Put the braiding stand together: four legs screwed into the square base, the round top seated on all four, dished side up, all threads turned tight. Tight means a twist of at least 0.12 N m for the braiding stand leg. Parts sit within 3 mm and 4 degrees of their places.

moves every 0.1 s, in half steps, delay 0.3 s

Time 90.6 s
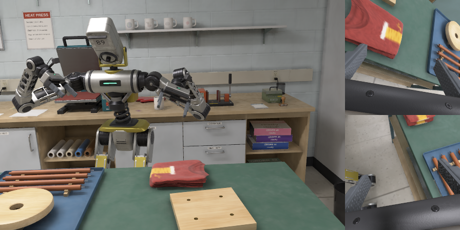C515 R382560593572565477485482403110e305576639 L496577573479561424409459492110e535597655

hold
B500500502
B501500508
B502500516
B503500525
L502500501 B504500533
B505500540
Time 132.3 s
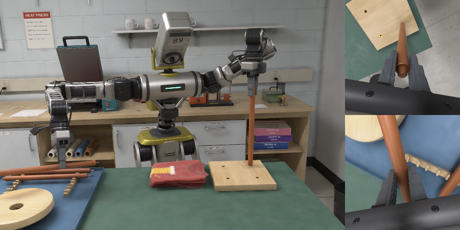C515 R400609505510592463441535573019e368556590 L575556544500600500579500561019e604518608

R562480470487450508500 L500504500500620500500e506516494
R564480471485448508500 L500504500500620500500
R566480471483448507500 L500504500500622500500
R568480474482450505500 L500504500500622500500e504514493
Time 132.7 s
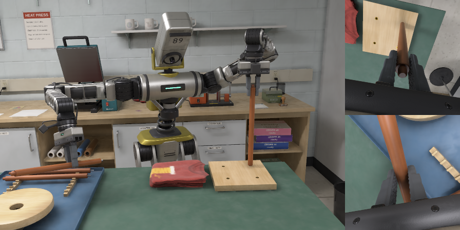C515 R413605498518590461416535543019e370556582 L575556544500600500597500476019e606522607

R569480476482450505500 L500504500500620500500
R570478479480450502500 L500504500500620500500e501502498
R575478483479450499500 L500504500500622500500e500498500
R576476485478452497500 L500504500500622500500
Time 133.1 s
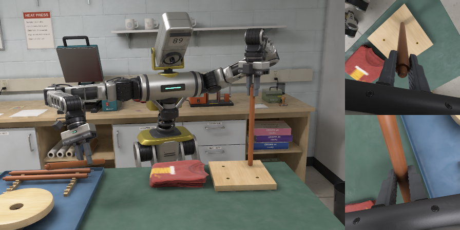C515 R427601492529587459406533503019e373557574 L575557544500600500542500409019e607525605

R578476486478452495500 L500504500500622500500e500500500
R580478488477452493500 L500504500500620500500
R582476493476452490500e521498469 L500504500500620500500e501502498
R585474498476452490500 L500504500500622500500e499496504
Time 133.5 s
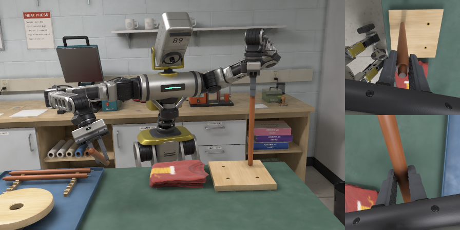C515 R444596488544580460412531464019e377557567 L575557544500600500455500411019e607525605

R589472504475454486500 L500504500500622500500
R592476507477454482500 L500504500500612500510e501508496
R595474512475456479500 L500502500500572500500
R597474517476458477500 L500500500
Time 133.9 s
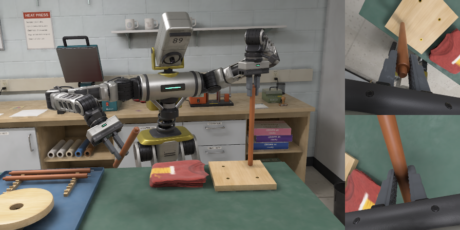C515 R462591487563570466433527431019e382558560 L575557544500600500402500479019e607526605

R599474524477460474500
R604476530478460470500
R605478539480464466500
R607480546480468464500
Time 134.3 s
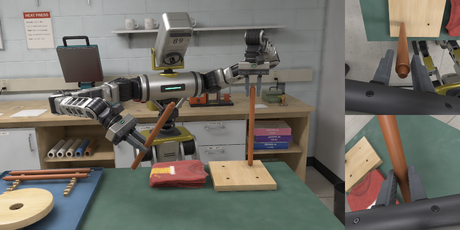C515 R483585490582553479463521409019e389563552 L575557544500600500402500522029e607526604

R607480552483470463500e553552473
R606484556483474461500
R594488554487480464500
R577492548489484469500
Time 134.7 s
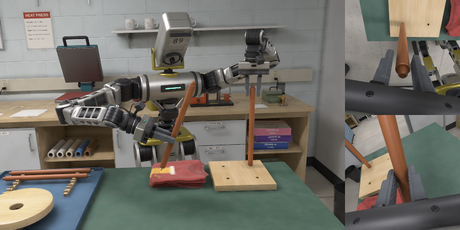C515 R506581498596529496493512401019e399573545 L575557544500600500402500522029e607526604

R556492535493488477500
R537496523495492484500
R517498512
hold
